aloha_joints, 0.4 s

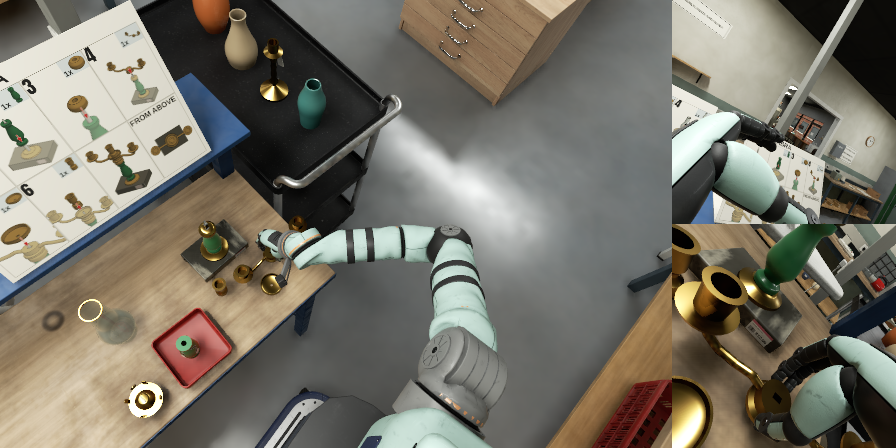R joints 22 58 -40 105 45 -68 76, 462 -314 888, 0 0 -100, 99 -10 0, 30, tips 13 18 104, 20 60 105, 6 61 105. L joints 35 68 8 111 132 -48 65, 433 228 1434, -3 -100 -6, -96 4 -27, 81, tips 13 10 103, 18 -89 104, 3 -89 105. Torso joints 354. Base. Camera 188 -22 1952, 17 -39 -91, -80 -59 11
[0.607, 1.189, 0.147, 1.940, 2.299, -0.834, 1.138, 1.00, 0.013, 0.010, 0.103, 0.018, -0.089, 0.104, 0.003, -0.089, 0.105, 0.379, 1.018, -0.704, 1.836, 0.782, -1.185, 1.320, 0.37, 0.013, 0.018, 0.104, 0.020, 0.060, 0.105, 0.006, 0.061, 0.105, 0.354, 0.000, 0.000, 0.000]

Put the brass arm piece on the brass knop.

[0.606, 1.189, 0.147, 1.941, 2.299, -0.834, 1.138, 1.00, 0.013, 0.010, 0.103, 0.018, -0.089, 0.104, 0.003, -0.089, 0.105, 0.391, 1.046, -0.688, 1.875, 0.829, -1.223, 1.329, 0.18, 0.016, 0.045, 0.095, 0.018, 0.047, 0.102, 0.005, 0.046, 0.100, 0.354, 0.000, 0.000, 0.000]
